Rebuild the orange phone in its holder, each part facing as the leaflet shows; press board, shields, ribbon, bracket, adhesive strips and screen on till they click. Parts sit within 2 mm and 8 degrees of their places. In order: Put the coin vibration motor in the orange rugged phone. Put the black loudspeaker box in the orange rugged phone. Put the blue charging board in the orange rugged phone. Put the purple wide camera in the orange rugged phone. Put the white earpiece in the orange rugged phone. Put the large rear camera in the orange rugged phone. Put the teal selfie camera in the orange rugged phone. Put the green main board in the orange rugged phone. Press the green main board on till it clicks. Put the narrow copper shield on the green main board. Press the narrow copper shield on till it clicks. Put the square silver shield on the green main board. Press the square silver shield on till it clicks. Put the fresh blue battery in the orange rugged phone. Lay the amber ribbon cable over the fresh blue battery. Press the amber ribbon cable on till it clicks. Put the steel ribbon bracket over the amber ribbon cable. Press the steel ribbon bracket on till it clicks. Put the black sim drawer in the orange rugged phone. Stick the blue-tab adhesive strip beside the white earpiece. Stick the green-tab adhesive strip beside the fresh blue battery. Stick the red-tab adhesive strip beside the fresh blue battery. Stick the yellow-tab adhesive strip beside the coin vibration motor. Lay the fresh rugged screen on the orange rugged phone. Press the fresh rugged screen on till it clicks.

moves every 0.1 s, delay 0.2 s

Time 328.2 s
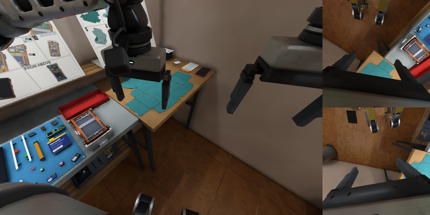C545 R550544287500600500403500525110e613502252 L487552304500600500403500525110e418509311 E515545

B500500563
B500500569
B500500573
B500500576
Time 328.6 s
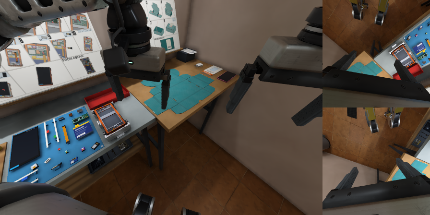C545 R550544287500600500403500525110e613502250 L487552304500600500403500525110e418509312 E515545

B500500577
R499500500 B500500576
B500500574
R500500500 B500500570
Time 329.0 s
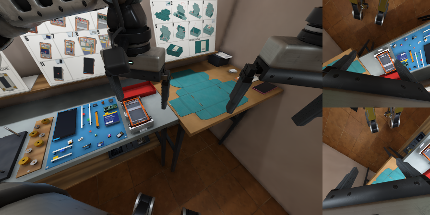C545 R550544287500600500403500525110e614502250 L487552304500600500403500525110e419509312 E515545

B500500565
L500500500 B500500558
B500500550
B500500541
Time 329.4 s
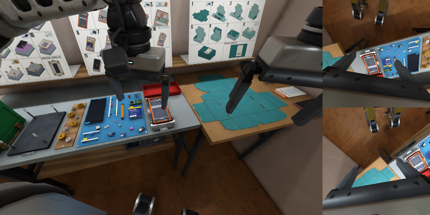C545 R550544287500600500403500525110e613502251 L487552304500600500403500525110e418509312 E515545

B500500531
R501500500 L501500500 B500500520
B500500509
R501500499 L501500500
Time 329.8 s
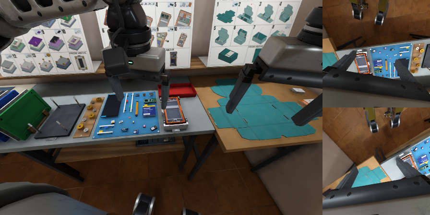C545 R550544287500600500403500525110e613502253 L487552304500600500403500525110e417509310 E515545

hold
hold
hold
R512500495 L497508510500498500500
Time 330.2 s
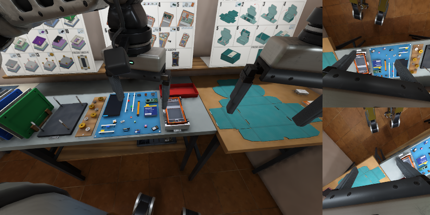C545 R550544287500600500403500525110e613502253 L487552304500600500403500525110e416509310 E515545

R525500489 L494517521500495500500
R535500485 L491525530500491500500
R541500482 L489530536500487500500
R542500482 L488532538501485500500
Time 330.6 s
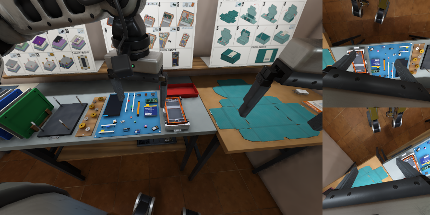C545 R557544284500600500403500525110e616504249 L485557311500600499402500520110e414512310 E515545

R538500484e514515463 L488531537501485500500
R530500487 L489528533501487500500
R521500490 L491523528501491500500
R511500495 L494516521500495500500
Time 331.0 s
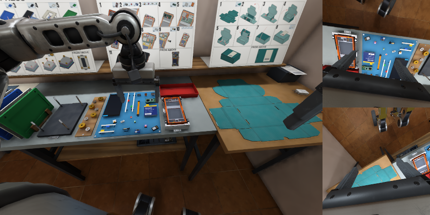C545 R575544276499600500403499525110e625512232 L480570327500600499400500498110e410520310 E515545

R504500499 L496511514500497500500
Le500499500
R500500500 L500501502
hold
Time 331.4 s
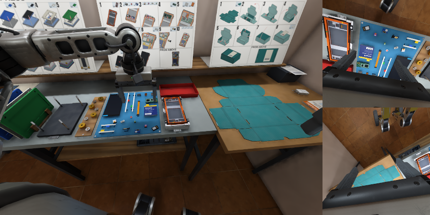C545 R579544275500600500403500525110e627515226 L477577335500600499400500490110e410524310 E515545

hold
hold
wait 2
L486497499500500500460
L473498499500500500460
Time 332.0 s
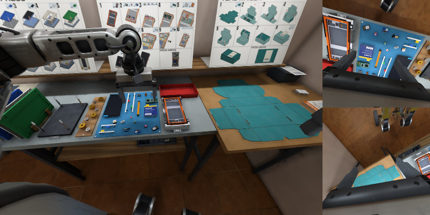C545 R579544274500600500403500525110e627515226 L477577335500600500400500491110e410524310 E515545

L471516499500500500460
L476536500500500500460
L485543500500500500460
L493539500500500500480
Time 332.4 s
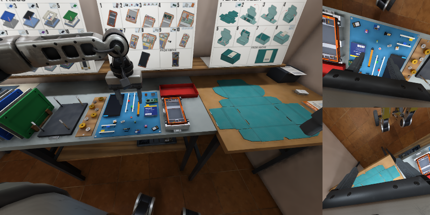C545 R579544275500600500403500525110e627515227 L467582335500600500400500491050e403526306 E515545

L498530500
L500520500
L500510500
hold
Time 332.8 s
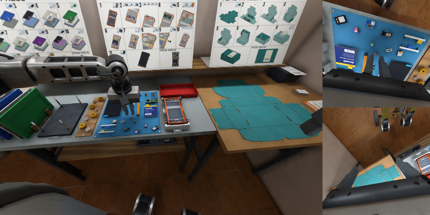C545 R579544275500600500403500525110e627515226 L464597334500600500400500491016e400532304 E515545

L500500500
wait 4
L500504500e500496501
L500507500e502499501
L500507500
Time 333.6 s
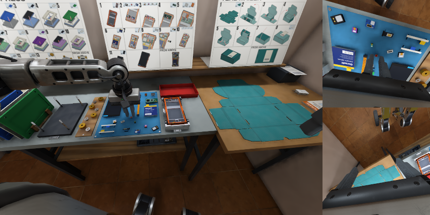C545 R579544275500600500403500525110e627515226 L464599334500600500400500490016e400533304 E515545

L500507500
L500504500
L500502500
hold
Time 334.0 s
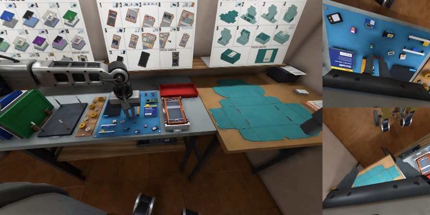C545 R579544275500600500403500525110e627515227 L464602335500600500400500490016e400533304 E515545

hold
hold
L500500500500500500497
hold
hold
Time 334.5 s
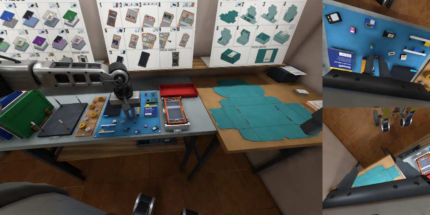C545 R579544275500600500403500525110e627515227 L464602335500600500400500490016e400533304 E515545

L500500500500500500497
hold
L500500500500500500497
hold
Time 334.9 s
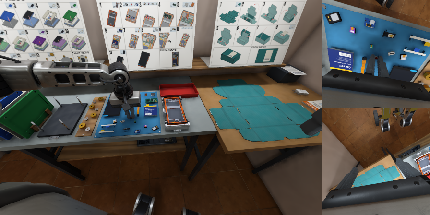C545 R579544275500600500403500525110e627515227 L464602335500600500400500490010e400533304 E515545

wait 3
L503488499
L508477498
L522475496
L536480493
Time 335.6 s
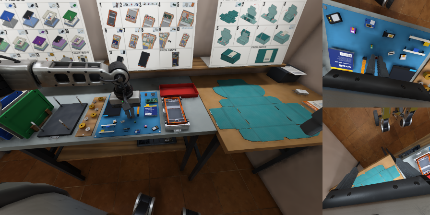C545 R579544275500600500403500525110e627515226 L465600334500600500400500490009e401533304 E515545

L545488492
L548496491500500499500e537495520
L549500490
L549500491
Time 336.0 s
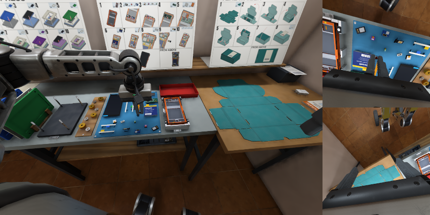C545 R579544275500600500403500525110e626515227 L479592332500600500400500490009e410530311 E515545

L549500491
L547500491
L541501492501500499500
L533502494
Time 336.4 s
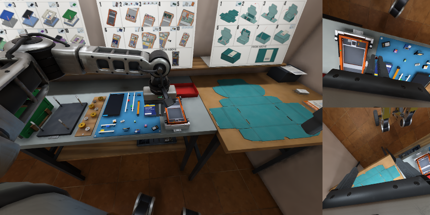C545 R579544275500600500403500525110e626515227 L501591328500600500400500491009e429529318 E515545

L521505496
L510508498
L503507499
L500502500500500499500
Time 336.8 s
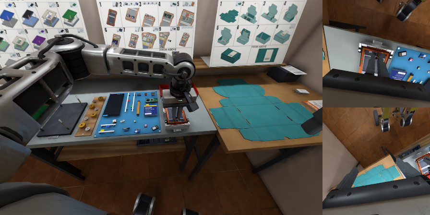C545 R579544275500600500403500525110e626515227 L515592325501600501400501490009e443530320 E515545

L500500500
hold
hold
hold
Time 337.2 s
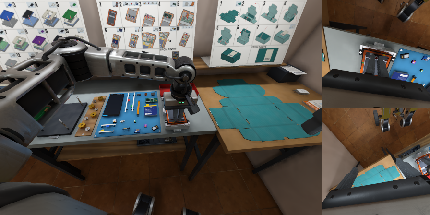C545 R579544275500600500403500525110e626515227 L516594325502600501400502490009e444531320 E515545

hold
L500501501500501498500
L500503501500501497500
L499504500500500497500
L500503500
hold
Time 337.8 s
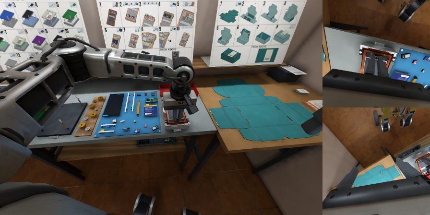C545 R579544275500600500403500525110e626515227 L516595325504600501400504491009e442532320 E515545

hold
hold
L500500500499500500504
hold
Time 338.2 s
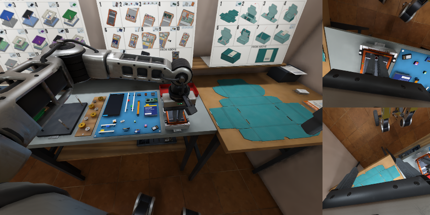C545 R579544275500600500403500525110e626515227 L516595325506600501401506491009e442532320 E515545

hold
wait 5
L496493499500491501509
L492486498500482501500
L489487497499474500500
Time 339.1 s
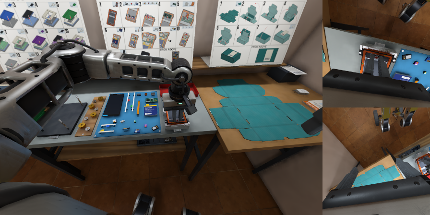C545 R579544275500600500403500525110e626515227 L516595325506600500401506491013e442532320 E515545

L486493496498468500500
L485497496498466501500
L486499496498466501500
L486500496498466501500e488496498
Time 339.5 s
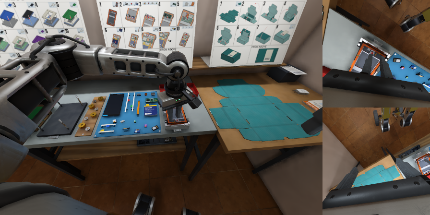C545 R579544275500600500403500525110e626515227 L511591324505600500411504455022e437530320 E515545

L485500496499465501500
L485501496499465501500
L485501497499466501500
L486501497499466501500
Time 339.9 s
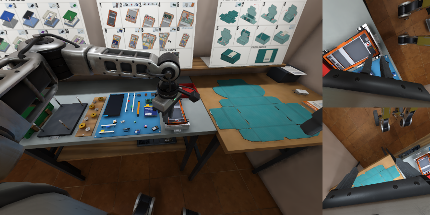C545 R579544275500600500403500525110e627515227 L505591322503600500446502416022e432529319 E515545

L486502496499465501500
L486505496499465501500
L487506497499466501500
L490508497500470501500e492501498
